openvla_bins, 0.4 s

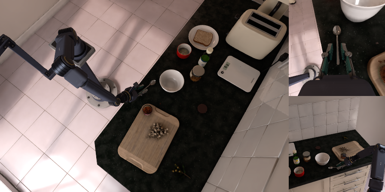R -7 -43 1078, 65 -31 70, 63 74 -26, 24. Camera 1029, -2 -32 -95

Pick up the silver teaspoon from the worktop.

128 129 131 128 129 127 64
